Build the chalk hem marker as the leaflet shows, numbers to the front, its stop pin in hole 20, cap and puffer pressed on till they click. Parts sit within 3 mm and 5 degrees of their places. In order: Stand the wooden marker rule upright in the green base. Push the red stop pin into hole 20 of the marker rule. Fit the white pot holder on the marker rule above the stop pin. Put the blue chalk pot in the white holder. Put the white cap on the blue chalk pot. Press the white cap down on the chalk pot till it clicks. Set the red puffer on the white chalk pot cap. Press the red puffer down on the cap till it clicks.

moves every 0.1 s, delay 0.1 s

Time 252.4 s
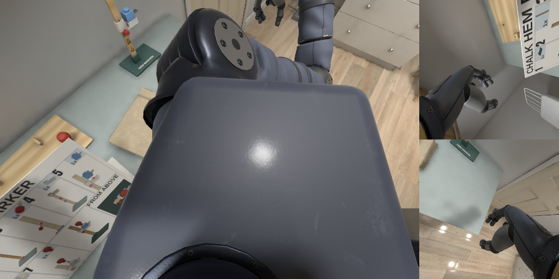C569 R548598393527596489432527568045t515517625i523576625m507577625r490540566l479539560e562590322 L352572218437537431554457428038t515480625i524427625m506427625r490460566l478461559e414562161 E414569

hold
B500500497
B500500489
B500500476
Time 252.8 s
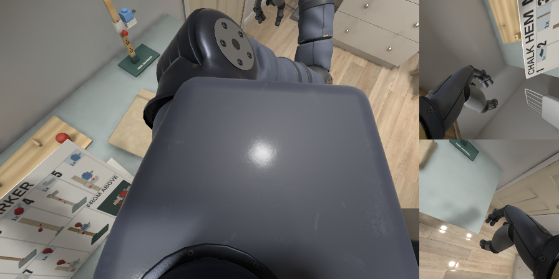C569 R548598393527596489432527568045t515517625i523576625m507577625r490540566l479539560e562590322 L352572218437537431554457428038t515480625i524427625m506427625r490460566l478461559e414562161 E414569

R501500500 L501499502 B500500462
R502500500 B500500450
B500500440
R502500500 L500500501 B500500432
